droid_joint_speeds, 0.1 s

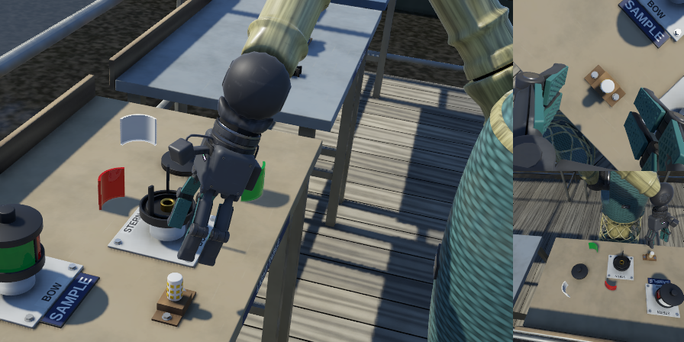R joints 142 14 61 123 112 44 66, 538 155 134, 26 23 -94, 51 -86 -7, 76. Torso joints 492. Camera 272 935 722, 20 -84 -50, -96 -27 8

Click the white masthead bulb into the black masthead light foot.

[0.19, -0.36, -0.24, -0.05, -0.11, 0.01, 0.83, 0.32, 0.000]
